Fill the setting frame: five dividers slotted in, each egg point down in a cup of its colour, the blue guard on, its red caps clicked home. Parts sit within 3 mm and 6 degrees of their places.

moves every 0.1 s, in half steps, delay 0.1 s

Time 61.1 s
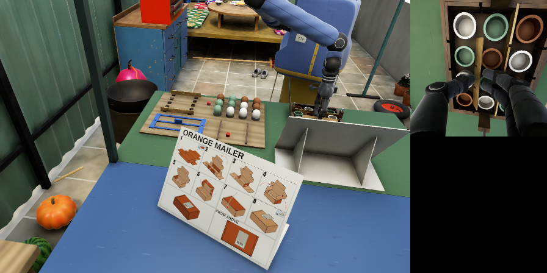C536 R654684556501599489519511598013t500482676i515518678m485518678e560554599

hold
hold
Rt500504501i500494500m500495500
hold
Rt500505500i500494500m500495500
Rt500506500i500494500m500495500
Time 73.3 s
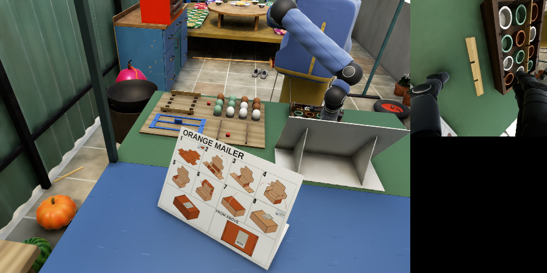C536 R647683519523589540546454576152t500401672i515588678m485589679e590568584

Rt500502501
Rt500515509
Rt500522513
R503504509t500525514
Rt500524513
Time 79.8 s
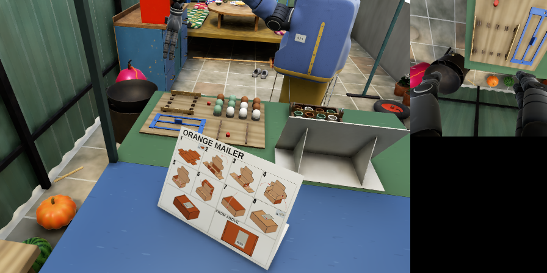C536 R457623610483598505490503401152t500408677i515591678m485590679e501528710

R446490527501518504500e499502492
R462492522
R475494514500502502500
hold
hold
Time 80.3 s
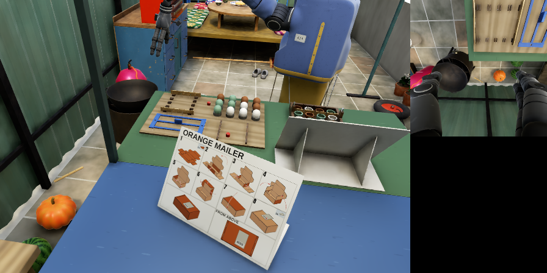C536 R445622615482598507479503402152t500408677i515591678m485590679e501528711

hold
hold
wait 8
R504498501
R504500501
R504502499500498500500
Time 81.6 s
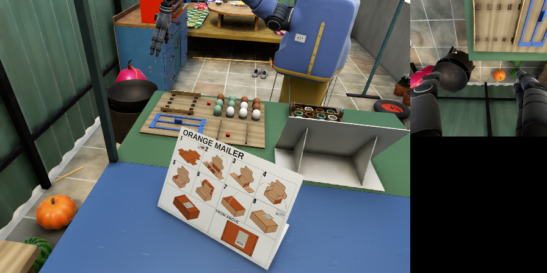C536 R445623615481598507479503402152t500408677i515591678m485590679e500528711

R505504497498496498500
R507506495498494498500
R507510495498494498500
R509512494499492496500e486524498
R510514492499492496500e484528497
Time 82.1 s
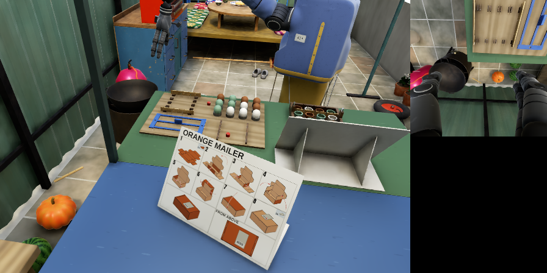C536 R446625614482598506483503402152t500408677i515591678m485590679e500530711

R510518492499490496500e484528497
R512520490497488493500e484526499
R512522490497488493500e484528501
R512524490495486493500e482532501
R514526488495486493500e481536503
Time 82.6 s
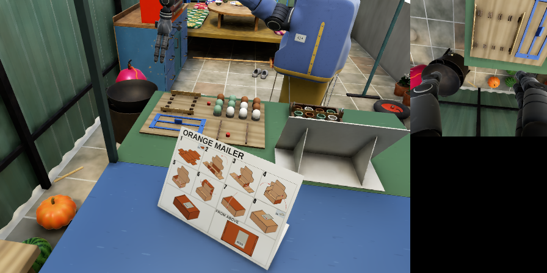C536 R448630611487599503492502400152t500408677i515591678m485590679e496535712

R514526488495484493500e481536503
R516528489495484491500e481538503
R516530489494482491500e481540505
R516530489494482491500e481542507
R516530489494482491500e481544507
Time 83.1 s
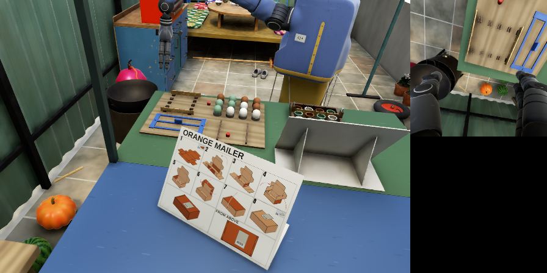C536 R452639608495600497508497400152t500408677i515591678m485590679e491545714

R516530489492480490500e480546509
R516530489491478492500e481548513
R516532491489478492500e481550513
R518530491489478492500e481550513
R518530491489478492500e483550515
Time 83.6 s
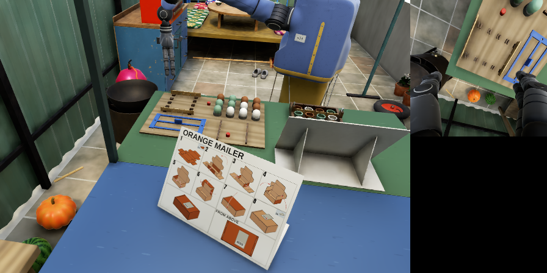C536 R455647605503599490525490404152t500408677i515591678m485590679e488554716

R516528491487478492500e483550515
R516526491485476491500e485552518
R516524493485476493500e486552522
R517524493485476495500e487552518
R517520493485474495500e488550520
